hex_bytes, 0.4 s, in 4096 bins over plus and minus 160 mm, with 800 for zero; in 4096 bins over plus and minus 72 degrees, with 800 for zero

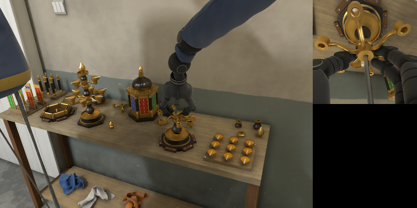R 54 502 938, -3 93 37, -98 -10 16, 30, tips 0 -29 176, 15 25 178, -15 23 177. Camera 643, -3 44 90, 100 6 0

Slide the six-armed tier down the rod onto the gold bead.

8007FA8008037FD7FEC2D80078B81280086A811800839802
